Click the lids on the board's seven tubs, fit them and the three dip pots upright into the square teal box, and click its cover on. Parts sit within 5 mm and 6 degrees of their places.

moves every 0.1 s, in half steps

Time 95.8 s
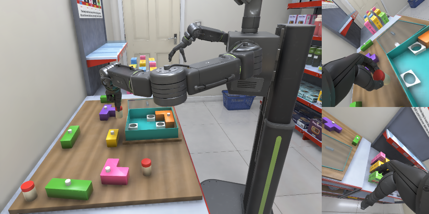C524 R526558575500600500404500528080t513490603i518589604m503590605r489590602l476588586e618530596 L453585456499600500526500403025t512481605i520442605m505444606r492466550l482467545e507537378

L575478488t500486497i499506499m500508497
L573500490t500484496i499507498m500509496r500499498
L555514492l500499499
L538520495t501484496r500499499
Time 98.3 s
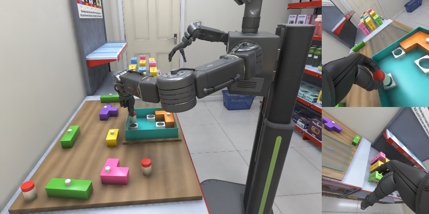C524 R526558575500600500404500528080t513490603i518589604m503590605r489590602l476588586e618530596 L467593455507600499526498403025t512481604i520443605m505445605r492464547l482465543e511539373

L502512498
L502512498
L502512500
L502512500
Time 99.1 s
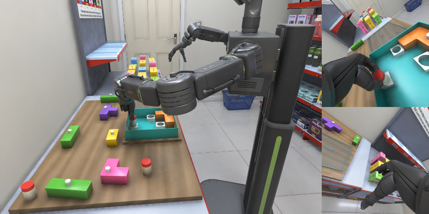C524 R526558575500600500404500528080t513490603i518589604m503590605r489590602l476588586e618530596 L467597455507600499526498403025t512481604i520443605m505444605r492464547l482465543e511541373

L502512500
L502512500
L502512500
L502512500e497500505
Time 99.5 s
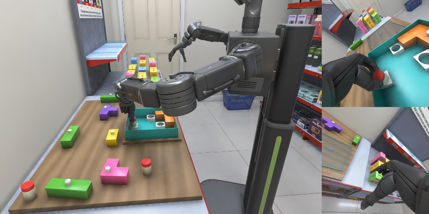C524 R526558575500600500404500528080t513490603i518589604m503590605r489590602l476588586e618530596 L467600455506600499526498403025t512481604i520443605m505444605r492464547l482465543e511542373

L502510500e497500505
Le498500502
hold
hold
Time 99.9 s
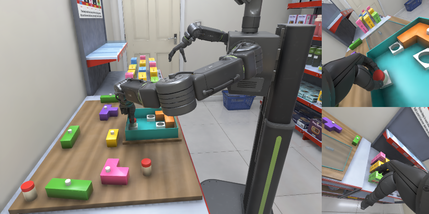C524 R526558575500600500404500528080t513490603i518589604m503590605r489590602l476588586e618530596 L467601455506600499526498403025t512481604i520443605m505445605r492464547l482465543e511542374

Lt501488498i500505499m500507498
Lt500496499i500502499m500502499
Lt500501500i500499500m500499500
Lt500501500i500498500
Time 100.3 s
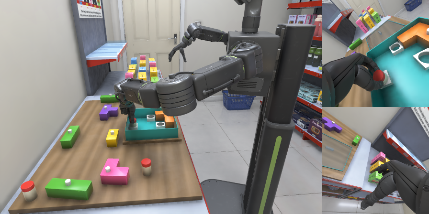C524 R526558575500600500404500528080t513490603i518589604m503590605r489590602l476588586e618530596 L467601455506600499526498403027t512482605i520442605m505444605r492464547l482465543e511542374

Lt500501500i500498500m500498500
Lt500502500i500497500m500497500
Lt500504500i500495500m500493500r500500501l500500501
Lr500501504
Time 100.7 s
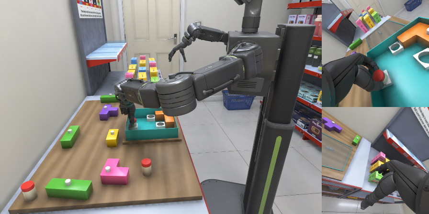C524 R526558575500600500404500528080t513490603i518589604m503590605r489590602l476588586e618530596 L467601455506600499526498403032t512484605i520439605m505440605r492464547l482465543e511542374

Lt501501500r500501503l500502504
Lr500501506l500501503
L502498498r500501504l501501505
L502486498r500501504
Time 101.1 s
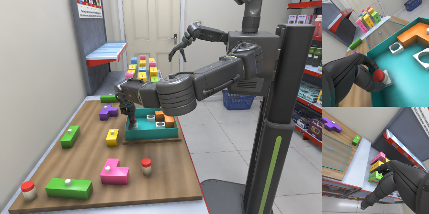C524 R526558575500600500404500528080t513490603i518589604m503590605r489590602l476588586e618530596 L467601455506600499526498403037t512486605i520436605m505436605r492466553l482466547e511542374

L502472498r500500502l501501502
L499464496500502500500l500500501
L494462489500504500500l500500501
L482462471500510502500l500500501
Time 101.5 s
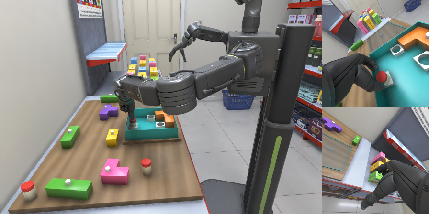C524 R526558575500600500404500528080t513490603i518589604m503590605r489590602l476588586e618530596 L466596454506600499525498403037t513485605i520436605m505436605r492466555l482467549e511540373

L468464449501516504500
L453474425501522506500
L440488409501528506500t500497500i500502500m500503500
L438506406501528506500t500494500i500504500m500505500e500506502
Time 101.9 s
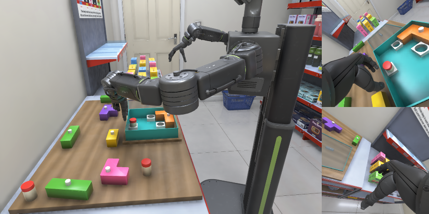C524 R526558575500600500404500528080t513490603i518589604m503590605r489590602l476588586e618530596 L459592443504600499514499401036t513485605i520436605m505436605r492466555l482467550e513540371

L443520413501526506500i500505500m500505500e494506509
L457526433501520506500t500496500i500504500m500504500
L471526453501514504500t500497499i500501500
L485516474501508504500t500492498i499503500m500504499r500500499l500500499
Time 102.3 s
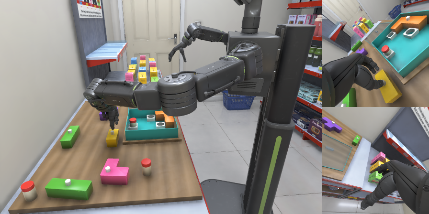C524 R526558575500600500404500528080t513490603i518589604m503590605r489590602l476588586e618530596 L451596431501600500501500400025t513479605i520441605m505442605r492466555l482467550e512541372

Lt500498500i500501500m500501500r500501500l501500500
L499502496t500495499i500503500m500503499r500500499l500500499
Lt500504501i501500500m500499500r500500501l500500501
hold
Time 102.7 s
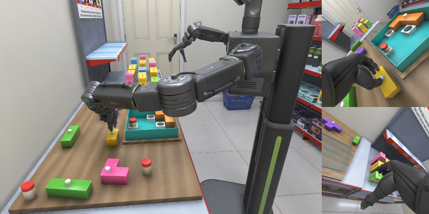C524 R526558575500600500404500528080t513490603i518589604m503590605r489590602l476588586e618530596 L450597430500600500499500400019t513475604i520443605m505444605r492466555l482467549e512542373

Li500499500
hold
hold
L500506498
L500516498
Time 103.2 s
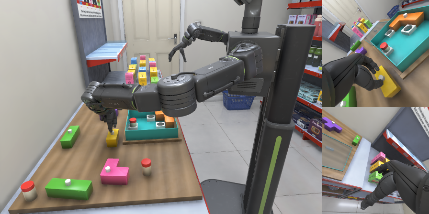C524 R526558575500600500404500528080t513490603i518589604m503590605r489590602l476588586e618530596 L450597429500600500499500400024t513479604i520442605m505443605r492466556l482467550e512542373

L500524498
L500526500
hold
L502508500
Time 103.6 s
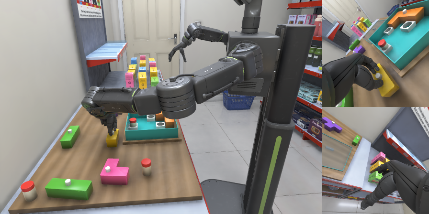C524 R526558575500600500404500528080t513490603i518589604m503590605r489590602l476588586e618530596 L449601429500600500499500400024t513479604i520442605m505443605r492466556l482467550e511544374

hold
Lt500497500i500502500m500502500
Lt500494500i500504500m500504500
Li500504500
Lt500495500i500504500m500504500
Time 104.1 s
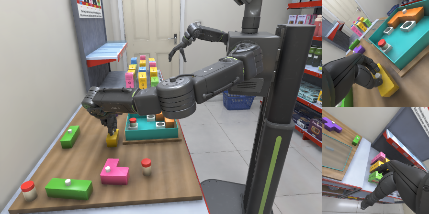C524 R526558575500600500404500528080t513490603i518589604m503590605r489590602l476588586e618530596 L449601429500600500499500400016t513475605i520446605m505446605r492466556l482467550e511544374

Lt500496500i500504500m500504500
Lt500496500i500504500m500504500
Lt500495500i500505500m500504500
Lt500500499i500505500m500500501
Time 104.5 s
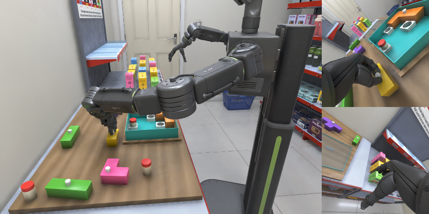C524 R526558575500600500404500528080t513490603i518589604m503590605r489590602l476588586e618530596 L449601429500600500499500400010t513472605i520449605m505450605r492466556l482467550e511544374

Lt500494498i499502499m500502499r500500499l500500499
Lt501488496i499504498m500505498r500500497l500500498
L502498500t502485495i498504498m500506497l501500498
L502490500i499505498l501500498
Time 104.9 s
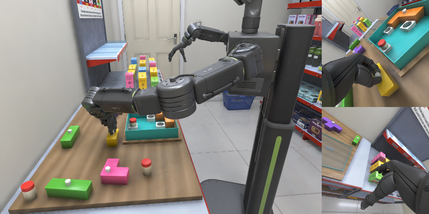C524 R526558575500600500404500528080t513490603i518589604m503590605r489590602l476588586e618530596 L449601429500600500499500400008t513470604i520450605m505450605r492466554l482467549e511544374

L502476500i499507498m499506497r500500498l501500498
L502452500m499507497r500500498
L504430499t501487496r500500498l500500498
L511416504
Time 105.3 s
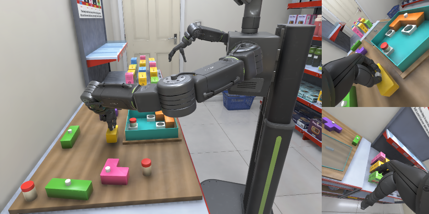C524 R526558575500600500404500528080t513490603i518589604m503590605r489590602l476588586e618530596 L449597429500600500499500400007t513470604i521450605m505451605r492466552l483467547e512542373

L524414510t501486495i498508497r500500498l500500498
L547430522r500500498e514468477
L567454532500498498500r500500498l500499498
L578480538r500499498
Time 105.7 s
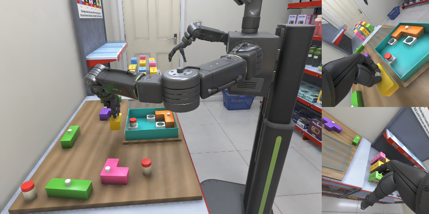C524 R526558575500600500404500528080t513490603i518589604m503590605r489590602l476588586e618530596 L455583433500600500500500400007t513469604i520450605m505451605r492466549l482467545e514537369

L580498538
L567512532
L549518521
L527516511t501486495r499499499l500499499
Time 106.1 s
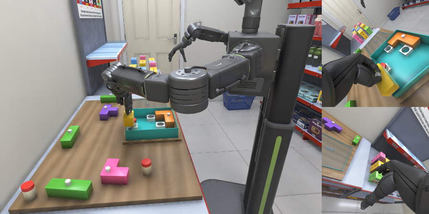C524 R526558575500600500404500528080t513490603i518589604m503590605r489590602l476588586e618530596 L467584438500600499500499400007t513469604i520450605m505451605r492466548l482466544e518536365

L513508506
hold
hold
hold
hold
